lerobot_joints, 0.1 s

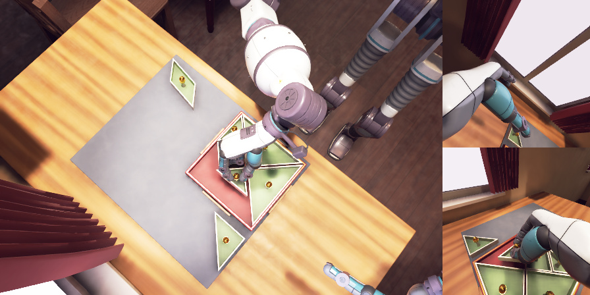R joints 40 32 -36 124 -1 -99 104, 664 -163 101, 40 27 -87, 56 -83 0, 2, tips 21 42 153, 24 74 155, 9 55 79. L joints 67 50 -47 114 -138 54 -61, 785 125 314, 37 -83 -42, -82 -50 26, 119, tips 21 14 152, 30 -130 154, 6 -130 154. Torso joints 516. Camera 809 -103 977, -19 -15 -97, -64 77 1
{"right_j1.pos": 39.9, "right_j2.pos": 31.9, "right_j3.pos": -36.2, "right_j4.pos": 123.7, "right_j5.pos": -1.0, "right_j6.pos": -98.6, "right_j7.pos": 103.8, "right_grip.pos": 2, "right_thumb_x.pos": 21.4, "right_thumb_y.pos": 41.7, "right_thumb_z.pos": 153.4, "right_index_x.pos": 23.9, "right_index_y.pos": 74.0, "right_index_z.pos": 154.8, "right_middle_x.pos": 9.1, "right_middle_y.pos": 54.9, "right_middle_z.pos": 78.9, "left_j1.pos": 67.1, "left_j2.pos": 50.4, "left_j3.pos": -46.6, "left_j4.pos": 114.3, "left_j5.pos": -138.4, "left_j6.pos": 54.3, "left_j7.pos": -61.1, "left_grip.pos": 100, "left_thumb_x.pos": 21.4, "left_thumb_y.pos": 13.5, "left_thumb_z.pos": 151.9, "left_index_x.pos": 29.9, "left_index_y.pos": -129.6, "left_index_z.pos": 153.6, "left_middle_x.pos": 5.8, "left_middle_y.pos": -130.1, "left_middle_z.pos": 154.5, "t1.pos": 515.7}

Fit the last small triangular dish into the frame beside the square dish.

{"right_j1.pos": 39.9, "right_j2.pos": 31.7, "right_j3.pos": -36.4, "right_j4.pos": 123.5, "right_j5.pos": -1.4, "right_j6.pos": -98.9, "right_j7.pos": 104.2, "right_grip.pos": 0, "right_thumb_x.pos": 22.8, "right_thumb_y.pos": 48.8, "right_thumb_z.pos": 151.7, "right_index_x.pos": 25.1, "right_index_y.pos": 67.5, "right_index_z.pos": 152.8, "right_middle_x.pos": 9.1, "right_middle_y.pos": 55.0, "right_middle_z.pos": 78.9, "left_j1.pos": 67.1, "left_j2.pos": 50.4, "left_j3.pos": -46.6, "left_j4.pos": 114.3, "left_j5.pos": -138.4, "left_j6.pos": 54.3, "left_j7.pos": -61.1, "left_grip.pos": 100, "left_thumb_x.pos": 21.3, "left_thumb_y.pos": 13.5, "left_thumb_z.pos": 151.9, "left_index_x.pos": 29.9, "left_index_y.pos": -129.5, "left_index_z.pos": 153.6, "left_middle_x.pos": 5.8, "left_middle_y.pos": -130.1, "left_middle_z.pos": 154.5, "t1.pos": 515.7}
